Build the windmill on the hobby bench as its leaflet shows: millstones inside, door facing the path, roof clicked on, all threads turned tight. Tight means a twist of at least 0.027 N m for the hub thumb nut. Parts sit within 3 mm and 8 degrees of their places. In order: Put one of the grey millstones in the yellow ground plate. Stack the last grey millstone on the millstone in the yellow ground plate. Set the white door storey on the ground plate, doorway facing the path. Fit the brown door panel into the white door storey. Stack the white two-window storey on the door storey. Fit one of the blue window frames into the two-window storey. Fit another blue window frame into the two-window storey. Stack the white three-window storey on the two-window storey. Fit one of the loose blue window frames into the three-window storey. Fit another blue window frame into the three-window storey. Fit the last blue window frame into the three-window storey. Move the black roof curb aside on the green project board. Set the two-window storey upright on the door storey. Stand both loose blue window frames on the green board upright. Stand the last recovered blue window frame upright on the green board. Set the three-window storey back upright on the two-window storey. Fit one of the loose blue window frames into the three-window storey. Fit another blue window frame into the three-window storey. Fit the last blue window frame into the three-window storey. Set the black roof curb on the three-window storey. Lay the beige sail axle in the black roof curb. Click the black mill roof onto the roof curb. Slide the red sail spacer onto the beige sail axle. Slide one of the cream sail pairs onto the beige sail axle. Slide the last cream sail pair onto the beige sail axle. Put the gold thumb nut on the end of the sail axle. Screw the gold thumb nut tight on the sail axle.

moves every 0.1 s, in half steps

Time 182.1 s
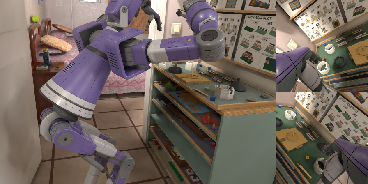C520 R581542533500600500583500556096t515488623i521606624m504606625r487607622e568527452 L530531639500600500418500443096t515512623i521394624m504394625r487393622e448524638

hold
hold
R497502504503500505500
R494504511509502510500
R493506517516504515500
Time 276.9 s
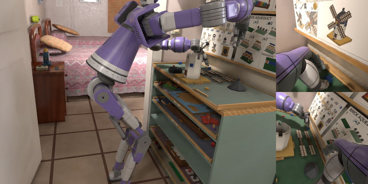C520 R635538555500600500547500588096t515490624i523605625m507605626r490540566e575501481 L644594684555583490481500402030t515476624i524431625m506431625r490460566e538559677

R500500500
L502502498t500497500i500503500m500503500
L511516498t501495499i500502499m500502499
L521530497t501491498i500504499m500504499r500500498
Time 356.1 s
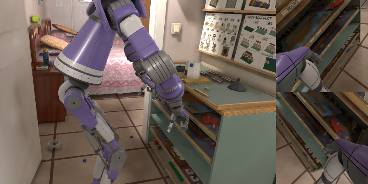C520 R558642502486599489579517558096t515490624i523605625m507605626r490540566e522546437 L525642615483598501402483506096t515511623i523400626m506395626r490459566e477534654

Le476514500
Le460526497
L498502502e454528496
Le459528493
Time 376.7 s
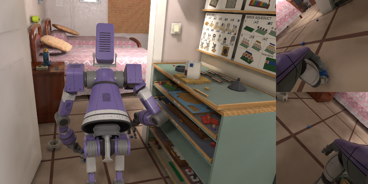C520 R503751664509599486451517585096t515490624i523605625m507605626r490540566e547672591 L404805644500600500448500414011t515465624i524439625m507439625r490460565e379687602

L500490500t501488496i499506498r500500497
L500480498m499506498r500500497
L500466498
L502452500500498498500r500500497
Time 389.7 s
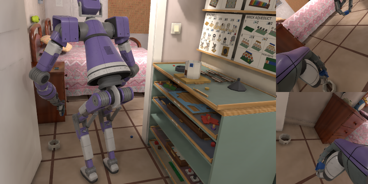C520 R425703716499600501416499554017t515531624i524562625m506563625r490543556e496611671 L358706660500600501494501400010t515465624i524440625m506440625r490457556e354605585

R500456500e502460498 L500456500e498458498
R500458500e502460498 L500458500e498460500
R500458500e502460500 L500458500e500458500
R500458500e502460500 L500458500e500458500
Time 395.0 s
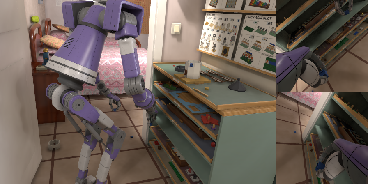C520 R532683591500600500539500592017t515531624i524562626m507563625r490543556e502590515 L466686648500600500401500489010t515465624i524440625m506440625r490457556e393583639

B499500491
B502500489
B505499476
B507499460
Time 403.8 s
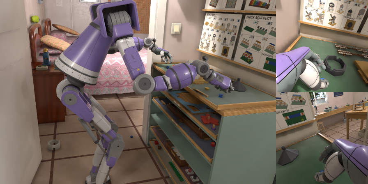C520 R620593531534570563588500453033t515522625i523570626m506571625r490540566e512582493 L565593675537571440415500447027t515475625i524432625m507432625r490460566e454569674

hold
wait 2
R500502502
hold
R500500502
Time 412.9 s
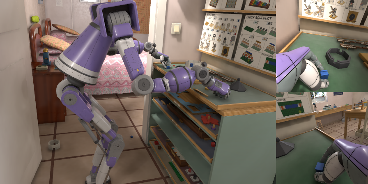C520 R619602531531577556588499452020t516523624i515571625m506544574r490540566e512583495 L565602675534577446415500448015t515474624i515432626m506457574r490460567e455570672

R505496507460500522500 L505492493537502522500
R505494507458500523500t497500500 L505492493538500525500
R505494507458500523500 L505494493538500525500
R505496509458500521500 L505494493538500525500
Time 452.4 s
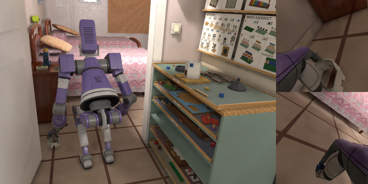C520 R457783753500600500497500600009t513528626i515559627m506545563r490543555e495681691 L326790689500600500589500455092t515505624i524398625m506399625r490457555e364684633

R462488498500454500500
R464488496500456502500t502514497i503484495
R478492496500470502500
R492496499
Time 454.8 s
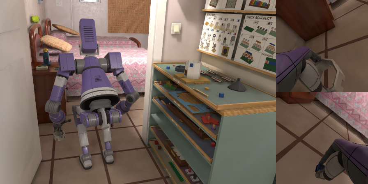C520 R451778752499600500468499595009t514528626i517558627m506545562r490543555e500677696 L335777700500600500563500422092t515505624i524398625m506399625r490457555e355677627

R500464500e498472488 L500462500e513472494
R500456500e500466486 L500454500e511466492
R500450502e502462486 L500450502e510462489
R500446502e504460488 L498446502502500500500e508460489
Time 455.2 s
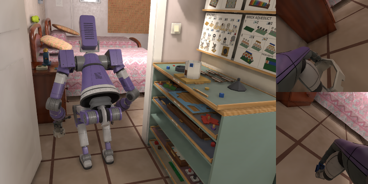C520 R451769753499600500468499595009t514528626i517558627m506545562r490543555e500670693 L335768700500600500563500422092t515505624i524398625m506399625r490457555e357670625

R500448502e502458490 L500448502e508460491
R500456500e497462491 L500456500e509462497
R498454502e497460491 L500456500e509460497
R500456502e497460493 L500454502e509460497
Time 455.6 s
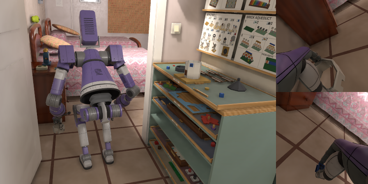C520 R450759753499600500468499595009t514528626i517558627m506545562r490543555e500661691 L335758701500600501563501422092t515505624i524398625m506399625r490457555e359662624

R500458500e495460493 L500456502e508460499
R500460500e495460493 L500460500t501483502i500510502m499508500e508460501
R500454502e497458493 L500456500e508458499
R500458502e495460495 L500456500e508460501
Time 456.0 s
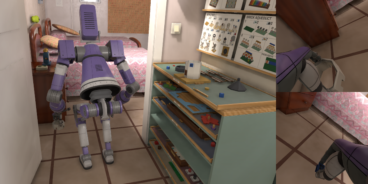C520 R450749753499600500468499595009t514528626i517558627m506545562r490543555e499653690 L335749701500600501563501422092t515506624i524398625m506399625r490457555e361653624

R500456500e497458493 L500454502e506458499
R500458500e497458495 L500458502e506460501
R500460500e497460495 L500460500e506460501
R498460500502500500500e495460495 L500460500e506460501
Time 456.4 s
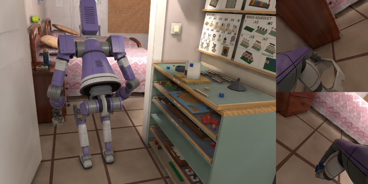C520 R450741753499600500468499595009t514528626i517558627m506545562r490543555e498644689 L335740701500600501563501422092t515506624i524398625m506399625r490457555e362645624

R500458500e495458495 L500458500e506458501
R500456500e497456495 L498454500e506458499
R500458500e497460495 L498456500e506460499
R500458500e497460495 L500458500e506460499
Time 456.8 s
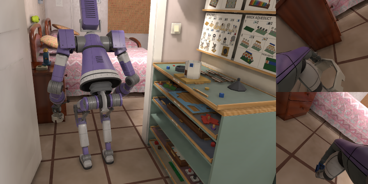C520 R450731754499600501468498595009t514528626i517558627m506545562r490543555e498636688 L335731701500600501563501422092t515506624i524398625m506399625r490457555e363636624

R500460500e497460495 L502462500e506462501
R500460500e496462497 L500460500e504462501
R500460500e496460497 L500458500e504460499
R500458500e499460496 L500458498e504460499
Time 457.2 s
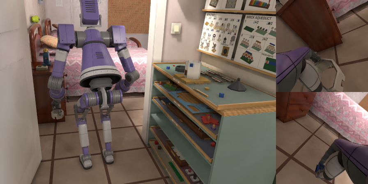C520 R450723753499600501468498595009t514528626i517558627m506545562r490543555e497627687 L335722701500600501563501422092t515506624i524398625m506399625r490457555e364628624

R500456500e499460496 L500456500e506460499
R500460500e497462495 L500460500e504462501
R500460500e499462496 L500458500e504462499
R500460500e498462498 L500460500e504462499
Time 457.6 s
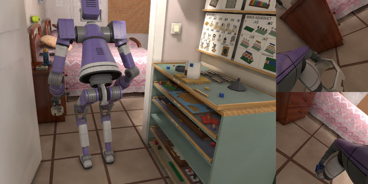C520 R450715753499600501468499595009t514528626i517558627m506545562r490543555e497619686 L335714701500600501563501422092t515506624i524398625m506399625r490457555e365620624

R500456500e499460496 L500456500e504460499
R500456500498500500500e501460496 L500454500e505460497
R500454500e501460496 L500454500e505460497
R500458500e499460496 L500458500e504462499
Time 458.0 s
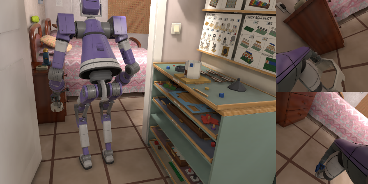C520 R450705753499600501468499595009t514528626i517558627m506545562r490543555e497611685 L335705701500600501563501422092t515506624i524398625m506399625r490457555e366612623

R500458500e499460496 L500458500e504462499
R500458500e499462496 L500458500e504462499
R500458500e499462496 L500458500e504462499
R500458498e497462493 L500458500e506462499
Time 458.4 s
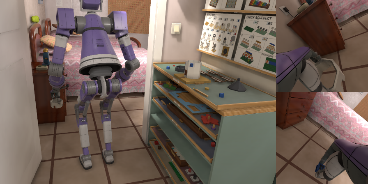C520 R450697753499600501468499595009t514528626i517558627m506545562r490543555e496603684 L335696701500600501563501422092t515506624i524398625m506399625r490457555e367604623

R500458500e497460493 L500458500e506460499
R500458500e497460495 L500458500e506460499
R500462500e495460495 L500460498t500484502m500508501e508460501
R500468498e490462496 L500468498e509462506
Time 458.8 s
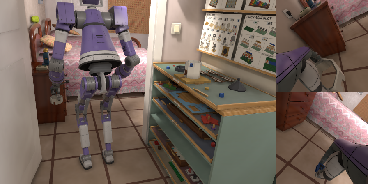C520 R450688753499600501468499595009t514528626i517558627m506545562r490543555e495595683 L335687701500600501563501422092t515506624i524398625m506399625r490457555e369596623

R500474498e490470496 L502474498e509470506
R501482496e493480495 L502482498e510480504
R503490496e495490493 L501490496498500500500e508490501
R502496498 L500494498
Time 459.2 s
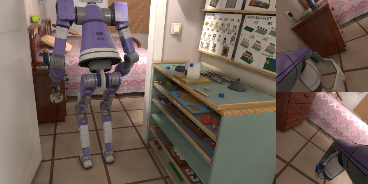C520 R451684753499600500468499595009t514528626i517558627m506545562r490543555e494590682 L335684700500600500563500422092t515506624i524399625m506399625r490457555e371591624

hold
hold
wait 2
B499500500
B493501497
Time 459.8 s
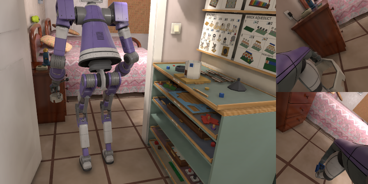C520 R451684752499600500468499595009t514528626i517558627m506545562r490543555e494590681 L335683700500600500563500422092t515506624i524399625m506399625r490457555e371591624

B484503492
B473505487
B462507482
B453509478
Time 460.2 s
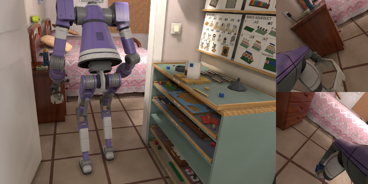C520 R456684742499600500471500596009t514528626i517558627m506545562r490543555e497590669 L340684694500600500560500420092t515506624i524399625m506399625r490457555e372591616

B446511474
B439513471
B435514469
B434514468
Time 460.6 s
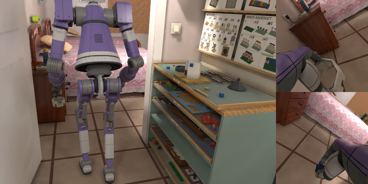C520 R469684714499600501479499598009t514528626i517558627m506545562r490543555e503590639 L348683676500600500553500415092t515506624i524399625m506399625r490457555e375591596

B433514467
B434514468
B435514468
B438513470
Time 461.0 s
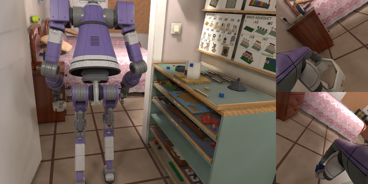C520 R480684683499600501489499599009t514528626i517558627m506545562r490543555e507590604 L356683656500600500545500411092t515506624i524399625m506399625r490457555e375591574

B445511474
R500500502498500500500 B453509478
B462507481
R500500502 B472506486
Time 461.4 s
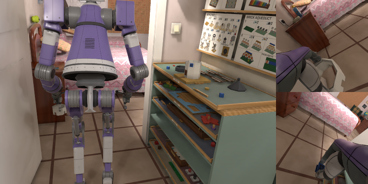C520 R486684658499600500495500600009t514528626i517558627m506545562r490543555e508590579 L361683640500600500539500408092t515506624i524399625m506399625r490457555e374591557

B483504491
hold
B499500494
B501500485
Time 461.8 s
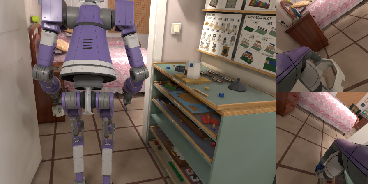C520 R488684653499600500497500600009t514528626i517558627m506545562r490543555e508590573 L362683637500600500537500407092t515506624i524399625m506399625r490457555e374591554

B500501473
B500502462
B500503453
B500503445
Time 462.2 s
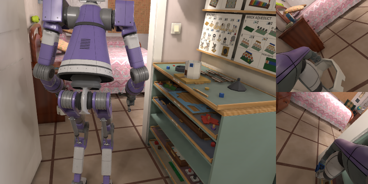C520 R496684648499600500507500600009t514528626i517558627m506545562r490543555e508590566 L370683645500600500528500404092t515506624i524399625m506399625r490457555e373591561

B500503437
B501504429
B501504424
B501505419
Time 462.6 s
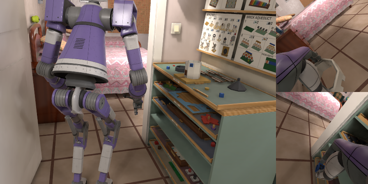C520 R510684635499600500527500596009t514528626i517558627m506545562r490543555e506590552 L386683657500600500508500400092t515506624i524399625m506399625r490457555e372591574

B501505417
B501504418
B501504418
B501504419
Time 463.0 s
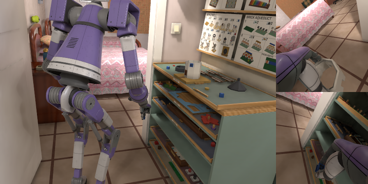C520 R524684616499600500549500587009t514528626i517558627m506545562r490543555e500590537 L408683667500600500484500401092t515506624i524399625m506399625r490457555e375591589

B501505421
B501504425
B501504434
B501503439
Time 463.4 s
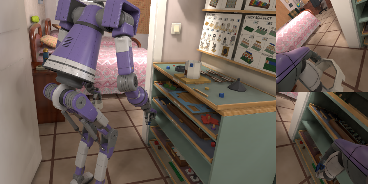C520 R532684597499600501567500574009t514528626i517558627m506545562r490543555e492590524 L430683671500600500463500407092t515506624i524399625m506399625r490457555e381591603

B501503448
B500502456
B500502467
B500501478
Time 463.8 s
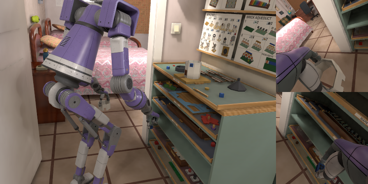C520 R534684584500600501576500565009t514528626i517558627m506545562r490543555e485590517 L443683671500600500451500413092t515506624i524399625m506399625r490457555e386591610

B500501489
B501500492
B504498484
B507495469
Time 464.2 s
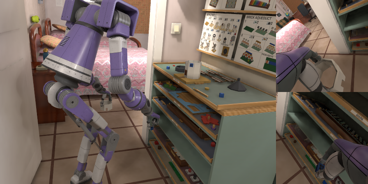C520 R535684580500600501578500562009t514528626i517558627m506545562r490543555e484590516 L447683671500600500448500415092t515506624i524399625m506399625r490457555e388591612

B511493454
B513491441
B515490433
B516489427
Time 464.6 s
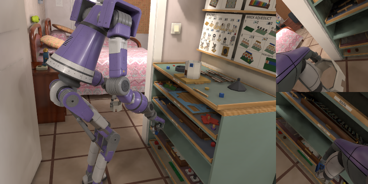C520 R543684565500600501587500549009t514528626i517558627m506545562r490543555e481590509 L470683668500600500435500424092t515506624i524399625m506399625r490457555e402591619

B516489426
B516489427
B515491435
B512492445
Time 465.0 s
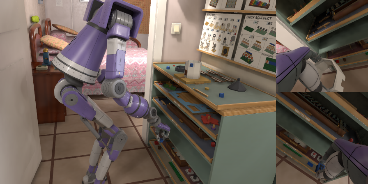C520 R548684543500600501596500530009t514528626i517558627m506545562r490543555e477590501 L499683659500600500421500439092t515506624i524399625m506399625r490457555e422591626

B509494457
B506496470
B503498486
hold
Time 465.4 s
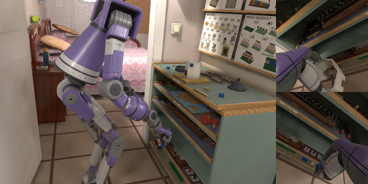C520 R549684533500600501598500521009t514528626i517558627m506545562r490543555e474590498 L511683653500600500415500447092t515506624i524399625m506399625r490457555e431591627

hold
hold
hold
hold
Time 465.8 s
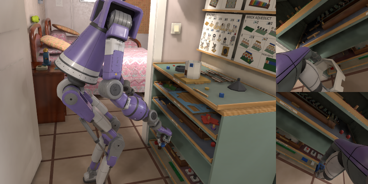C520 R549684533500600501598500521009t514528626i517558627m506545562r490543555e474590498 L510683653500600500416500447092t515506624i524399625m506399625r490457555e431591627

R502468500500490500500 L504470501500508500500
R502436500498480502500 L506436501500518500500
R502408498498474502500 L508410501500528502500
R504390499498474502500 L507396497500532502500
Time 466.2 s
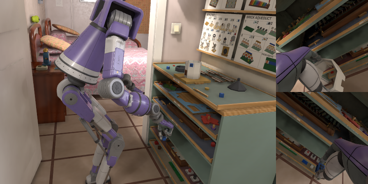C520 R550670533500600499594501534009t514528626i517558627m506545562r490543555e476585487 L512669654500600500409500459092t515506624i524399625m506399626r490457555e425587636

R506382499497476504500 L507388493500534502500
R508382499497476504500 L508388491500534502500
R512384498499476504500 L507388493499532504500
R514384498499476504500 L509388495498530502500
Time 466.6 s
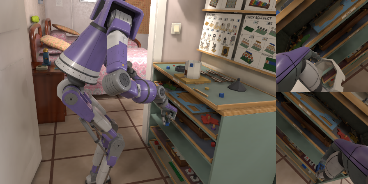C520 R551645532498600497587503549009t514528626i517558627m506545562r490543555e483573470 L513646652498600501402498481092t515506624i524399625m506399626r490457555e419576655

R519384497499476504500 L511388496498530502500
R525382498499476504500e574414445 L513386494498530502500
R531384499500476502500e576410456 L517386495500530502500
R536386500500476502500 L521388497500530502500
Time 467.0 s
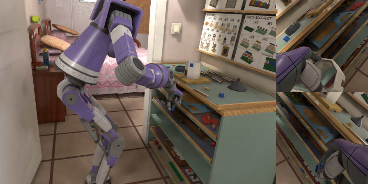C520 R556622532497600496577505563009t514528626i517558627m506545562r490543555e497556459 L516623650497600501400497503092t515506624i524399625m506399626r490457555e422562672

R544386503502474502500 L526386500498528500500
R548392506502474502500 L529390499498526500500
R554396507502474500500 L532392501498526500500
R563398508504474499500 L538390502498528500500
